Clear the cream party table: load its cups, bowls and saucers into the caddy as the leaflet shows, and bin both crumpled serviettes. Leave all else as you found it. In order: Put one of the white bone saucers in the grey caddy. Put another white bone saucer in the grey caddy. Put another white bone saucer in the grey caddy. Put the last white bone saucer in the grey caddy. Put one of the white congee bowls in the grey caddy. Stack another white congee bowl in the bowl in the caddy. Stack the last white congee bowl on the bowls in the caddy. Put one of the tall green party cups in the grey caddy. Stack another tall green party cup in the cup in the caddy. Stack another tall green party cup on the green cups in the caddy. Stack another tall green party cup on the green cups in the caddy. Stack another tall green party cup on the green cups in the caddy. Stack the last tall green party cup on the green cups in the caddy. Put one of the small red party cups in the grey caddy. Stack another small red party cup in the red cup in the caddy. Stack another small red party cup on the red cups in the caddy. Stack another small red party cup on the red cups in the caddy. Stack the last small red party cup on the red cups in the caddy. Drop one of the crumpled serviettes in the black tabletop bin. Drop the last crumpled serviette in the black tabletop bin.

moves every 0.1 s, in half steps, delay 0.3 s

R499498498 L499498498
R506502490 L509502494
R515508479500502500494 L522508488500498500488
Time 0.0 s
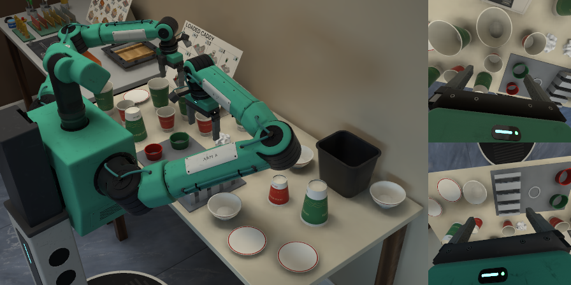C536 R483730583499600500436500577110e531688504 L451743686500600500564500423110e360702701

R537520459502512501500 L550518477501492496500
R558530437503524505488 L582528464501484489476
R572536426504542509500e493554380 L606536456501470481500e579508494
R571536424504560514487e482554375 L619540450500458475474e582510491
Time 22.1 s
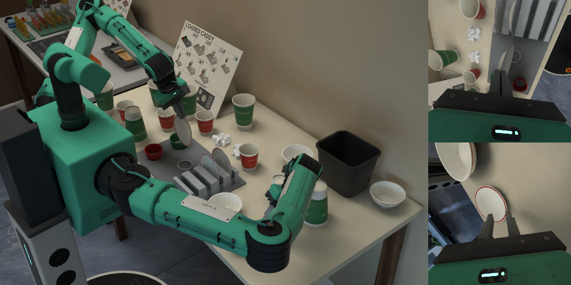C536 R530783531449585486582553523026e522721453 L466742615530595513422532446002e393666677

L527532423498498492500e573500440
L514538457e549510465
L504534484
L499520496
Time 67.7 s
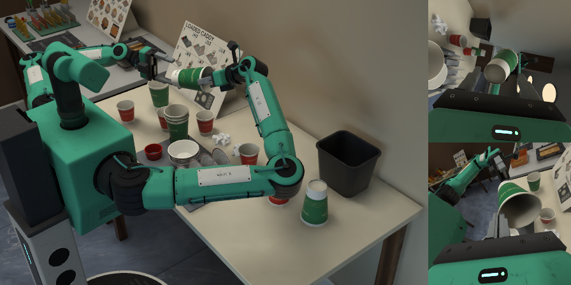C536 R477712628427551546562519576001e537714520 L455718658585519451515402488074e318725695

R455506526478484425500e426378598 L478552582543502561500
R457506524476482426500 L476552583543504563488e573462520
R457504524473480427500 L476548581543506563500
R457500524470480431500 L475544579541506564500
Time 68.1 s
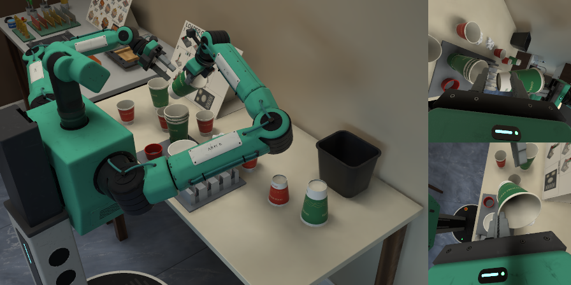C536 R467715635465588532558494581002e526687540 L451731676566566463553425460042e328720699

R453498525471484444500 L474544581539506564500
R455500524477488459500 L474540583538508560500
R467510517485492475500 L478538580532508552500e563480504
R481518507 L482536573522504538500e548486502
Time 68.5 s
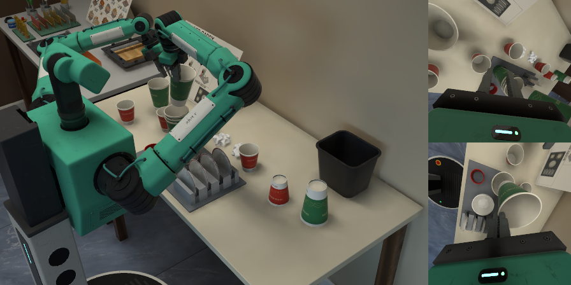C536 R458716641513599509540487591002e502669562 L446741695526596486576471441030e344713702

R494512500 L489534546514502521500
R497504497 L496530518
L499518502502502501500
hold
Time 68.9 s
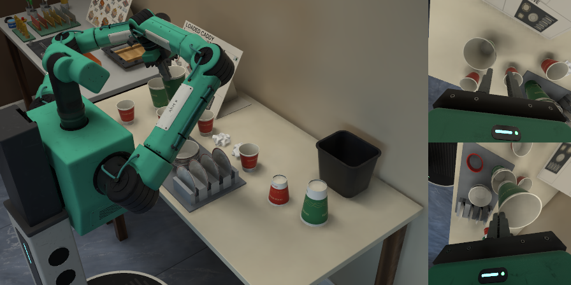C536 R452718645528596501534490594002e493667569 L441750713493600505577509437030e353710703

hold
hold
hold
L499498498
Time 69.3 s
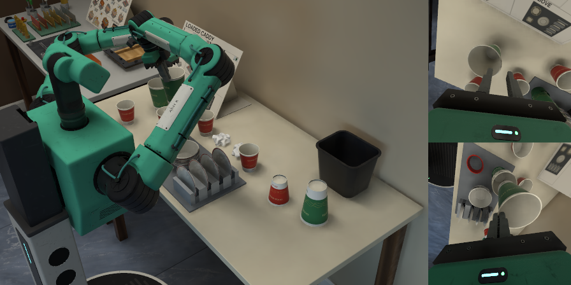C536 R451719645527596501534490594002e493667569 L441754714492599507576511436030e353711703

R501498496
hold
hold
R499498496
hold
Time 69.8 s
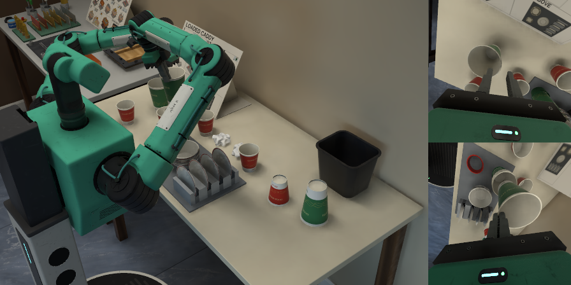C536 R452719645527596501534490594002e493667569 L441754714492599507576511436030e353711703

hold
R499512496 L499502496
R497532497501500504500 L499508496
R498562499500500506500 L499518498
R499586498500500508500 L499526498
R499592498 L499528498
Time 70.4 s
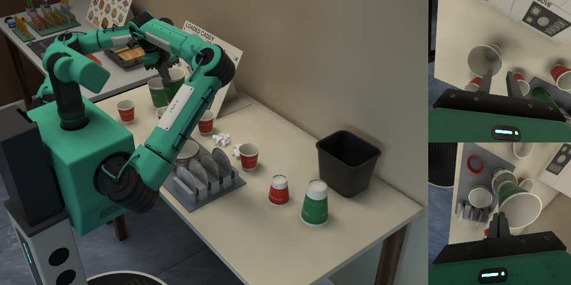C536 R451722645526596501534490594001e494669570 L441755714492599507576511436030e353711703

R499584496e512536515 L498526499
R497568497e507528513 L497522497
R497552497e507526511 L497518497
R499538496e504522509 L498514499
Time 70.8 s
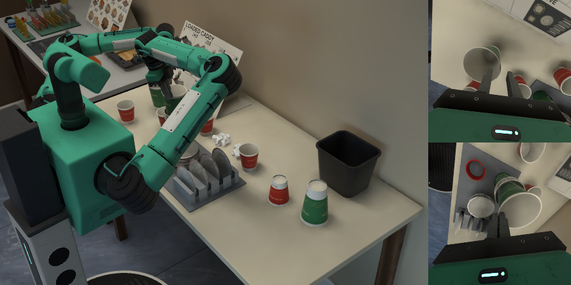C536 R451741645523597501534491594001e498678573 L441761714492599507576511436030e353714703

R501528496e504516507 L499512498
R499518498e503512505 L499508498
R499512498501500502516e502510506 L499504498500500500470
hold
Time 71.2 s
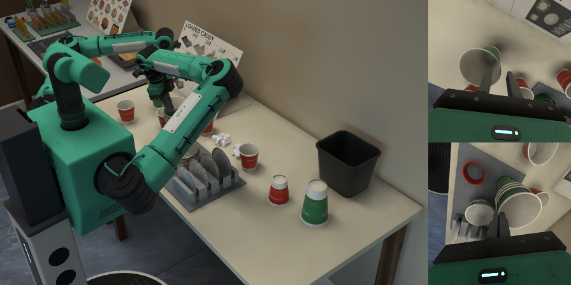C536 R451751645523597501534491594001e499682574 L440765714492599507576511436030e352715703

hold
R499498496500500500500
L499498496
hold
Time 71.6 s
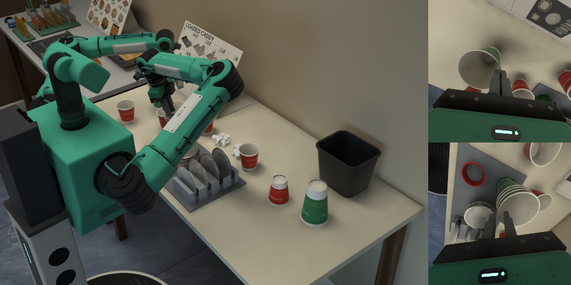C536 R451753645522597501534491594017e500682575 L440766715492599507576511436002e352716703

R501498498
hold
hold
R495482497 L499490498
R495466495 L499482498
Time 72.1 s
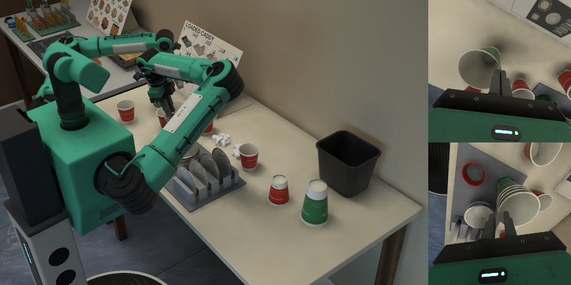C536 R451753645522597501534491594017e500682575 L440766714492599507576511436002e352716703

R506464484 L501468496
R527472470500502500506 L502456491
R559486449502508501500 L508444481
R587500430503514503514 L512432468e518472497
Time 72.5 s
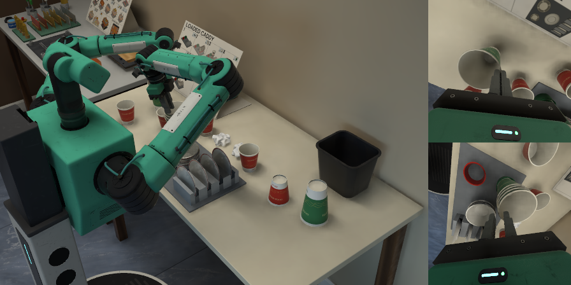C536 R451748644522597501534491594017e500680573 L440763715492599507576511436002e352715703

R602506417505524505500 L517414454500498500500e524462496
R607506412508534506514 L520400441500496500500e529452492
R607506412508540506500 L523396430500496500500e533426485
R606508415506544507514 L527400421500496500500e535408476
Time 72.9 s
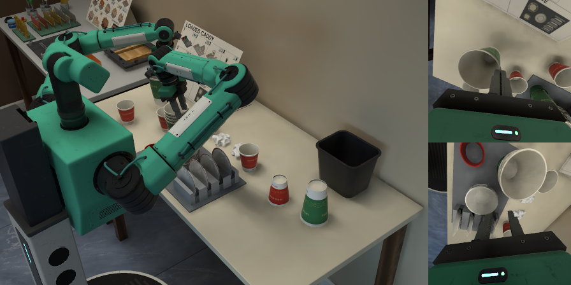C536 R468747631520598501544490589035e514680556 L443748709492599507576511436002e355709702

R608508414506546507500 L531406411500494500500e538404470
R608508414506544507514 L534418402500494500500e546418469
R608506414504544507500 L538432393500496500500e551422464
R608508414504544507514 L539446387500496500500e556432463
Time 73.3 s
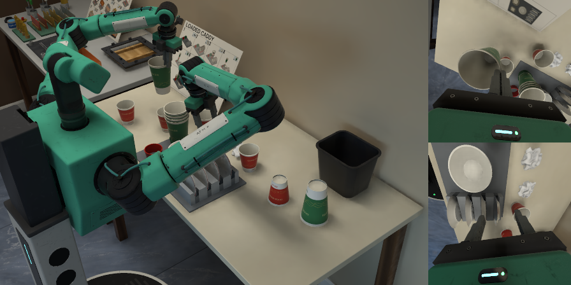C536 R492749612515599501571488570063e527684529 L448727692492599507579511439002e362690698

R608508414504544507500 L540462382500496500500e563450465
R606506416504544507508 L541474382498496501500e566464468
R606506416504546507500 L537486395e562472469
R606506416502546506500 L529496414499498498500e553480474
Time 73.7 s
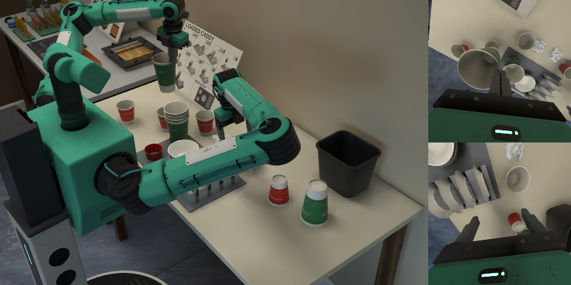C536 R516750594510600501590491542091e532690502 L457716668491599507580511442002e373676690

R604508417500544506500 L517508446e534494487
R606506416502544506500 L504518476e518504497
R605506419501538504500 L499516496498500501500
R603504421499532504500
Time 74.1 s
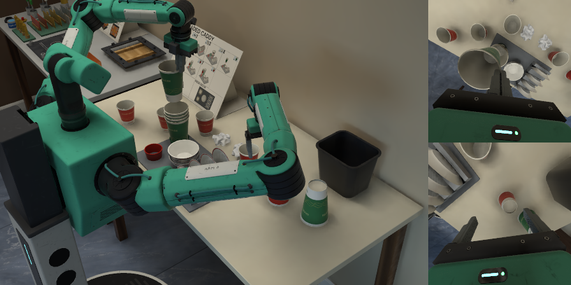C536 R539752575504600500599496509099e531697482 L463715649491599507581511443002e384671684

R594506426499522502500e492514469
R580506436498512501500
R551512460
R521520484499502498500
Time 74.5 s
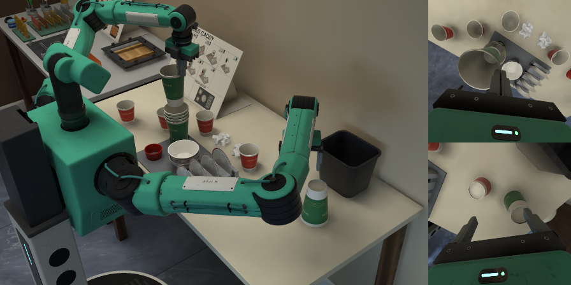C536 R562754558500600500599500485099e528703470 L464717649491599506581511443001e384671685

R505512497
R498502501
hold
hold
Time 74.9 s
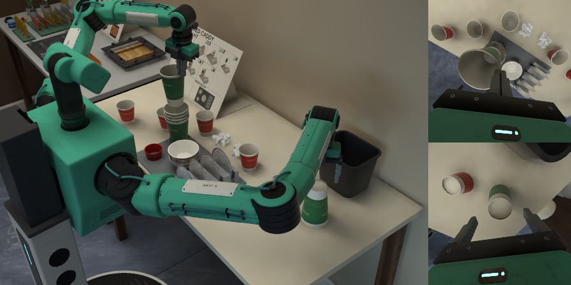C536 R570758552500600500598500482099e528705467 L464717649491599506581511443001e384671685

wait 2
R497496503 L496498501
R495496505 L494498502
R495496503
hold
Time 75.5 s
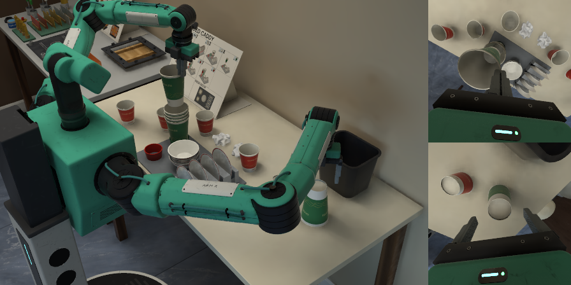C536 R570758552500600500598500482099e528705468 L464717649491599506581511443001e384671685

L496498501
hold
R498498501 L498502499
R499504502 L498514494
R499516502 L501530489
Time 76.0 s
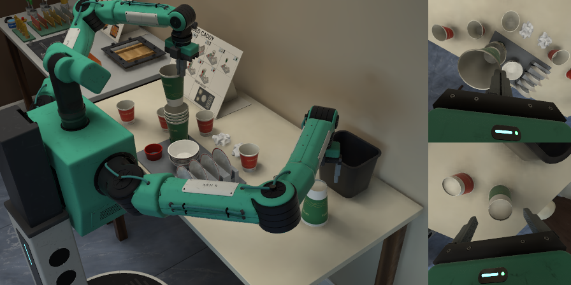C536 R569758553500600500598500482099e528705468 L463717649491599506581511443001e384671685

R499532502 L500560492498500499500
R499542502 L498584494
R499542502 L498590499e510536516
R499540502 L496582501e511530512
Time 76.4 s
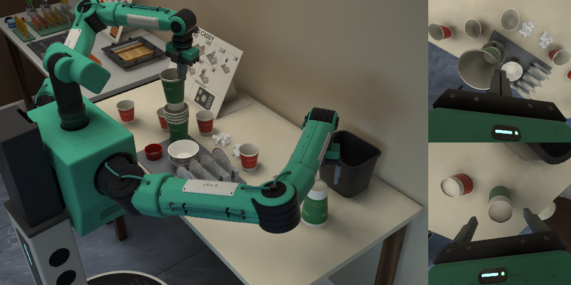C536 R569762553500600500598500482099e528706468 L464724647491599506581510443002e385674686

R498534501 L496566499e509528510
R498526499 L496550499e508524508
R498520499 L496538499e508518506
R498516501 L498528501
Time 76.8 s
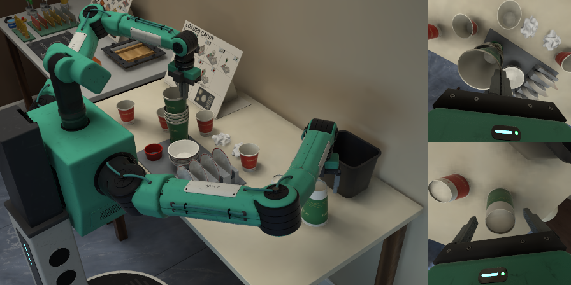C536 R570771553500600500598500482099e529709469 L464742647491599505582510443002e387681689

R496512501 L498518501
R498506501500500500463 L498510501500500500517
hold
R498498501
